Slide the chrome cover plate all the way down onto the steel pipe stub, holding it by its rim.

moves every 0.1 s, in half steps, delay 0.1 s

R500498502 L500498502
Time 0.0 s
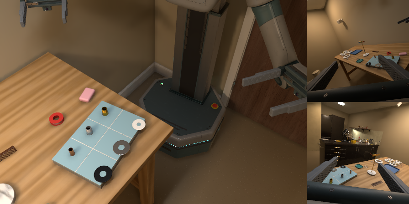C549 R402637456524507403403497476128e419560491 L569639377405508469471520594128e635693459

L488502503502500498500
L468508502504500494494
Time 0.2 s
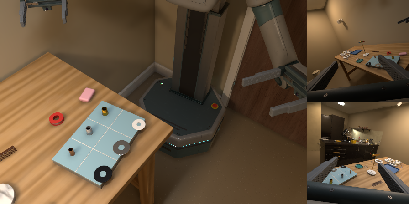C549 R402637456524507403403497476128e419560491 L569639377405508469471520594128e635693459

L436520501505498488500
L406530501509498481496
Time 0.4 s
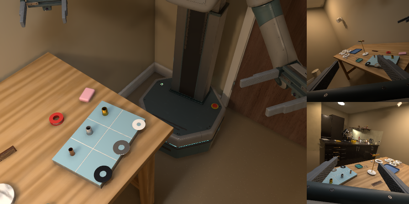C549 R402637456524507403403497476128e420560491 L566640377405510469472519594122e635693458

R498500504 L382542502513496475500e476490463
L374546501515496473496e465488452
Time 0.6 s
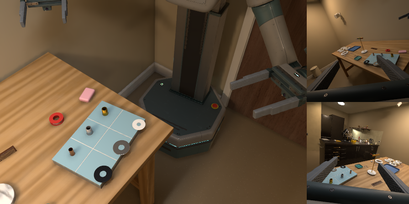C549 R402637456524507403403497476128e420560491 L555644377407519469472517594118e633692455

L372548501515496473500e455488446
L372550501515496473496e447486441
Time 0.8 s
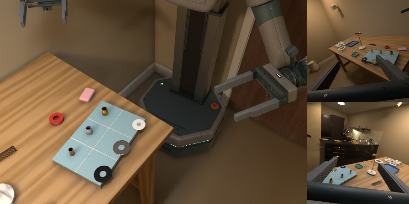C549 R402637456524507403403497476128e419560491 L547648377408525469472516595114e632692453

L374552503515496473500e437486439
L374554503512496471496e425486438
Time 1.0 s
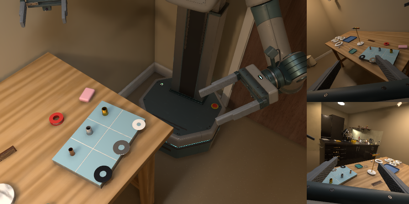C549 R402637456524507403403497476128e419560491 L536652376411534469472514595110e628691449

L376554503512496471500e413486441
L376556501514496471496e403486443
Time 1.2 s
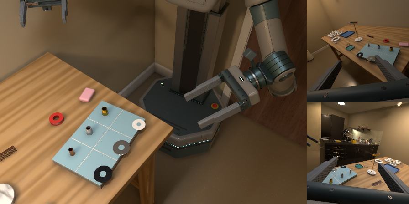C549 R402637456524507403403497476128e419560491 L525657376414542470472512595106e622690443

L378558501515496473500e395486448
L378562501515496473496e389486454
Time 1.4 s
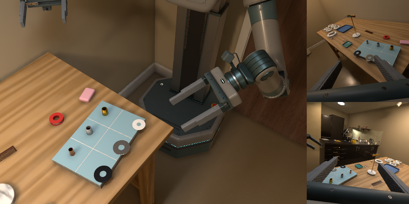C549 R402637456524507403403497476128e419560491 L514662376419550471472510596102e614688438

L380564502515496473500e388486460
L382566504515496473496e384482466
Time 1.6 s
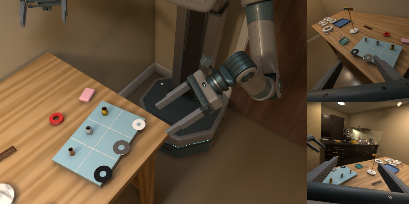C549 R402637456524507403403497476128e419560492 L501669376424560473472508596098e601687433

L386570504515496473500e386482474
L390576504515496473496e387480480
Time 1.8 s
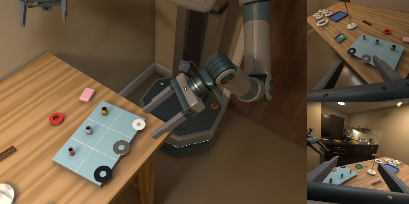C549 R402637456524507403403497476128e419560492 L493673376428565475472506596094e596686431

L396582502514496471500e389480486
L402590503514496471497e393480492
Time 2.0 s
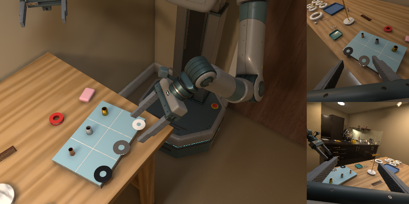C549 R402637456524507403403497476128e419560492 L484680376434571477471504596090e586684429

L416592503513496473500e406482499
L436592503511498477500e426488504
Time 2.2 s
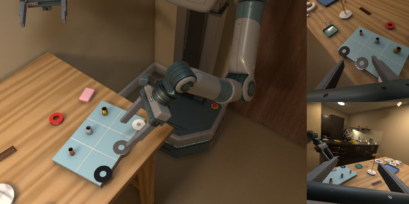C549 R402637456524507403403497476128e419560492 L473690376442579480470502595087e573682428

L460578504509498483500
L480562503507498488500
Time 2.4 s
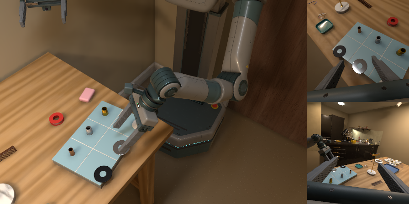C549 R401637456524507403403498476128e419560492 L469696376446582482470501595087e570681428

R504496502 L494540502504498492500
hold
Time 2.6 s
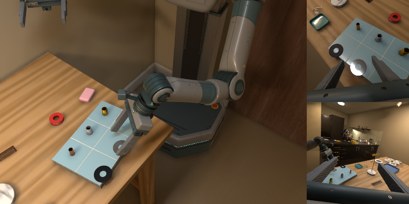C549 R402637456524507403403498476128e419560492 L468702376450585484469500595087e566681429

hold
L502500502
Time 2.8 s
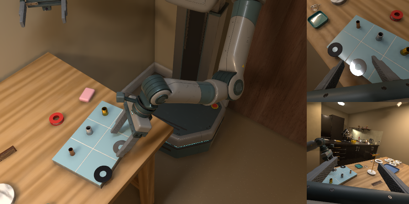C549 R402637456524507403403497476128e419560492 L468703376450585484469500595087e566681429

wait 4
L504496502
hold
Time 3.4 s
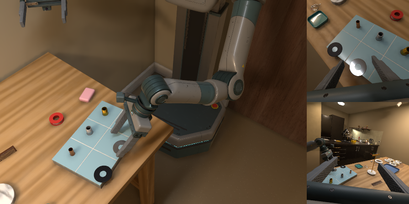C549 R402637456524507403403497476128e419560492 L468703376450585484469500595087e566681429

hold
hold
L502498502500500500493
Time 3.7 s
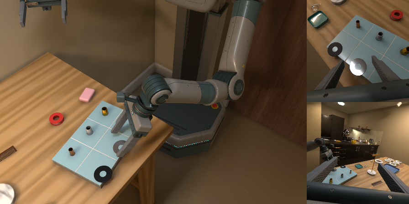C549 R402637456524507403403497476128e419560492 L468703376450585484469500595087e566681429

L504500500
L506504500500500500494
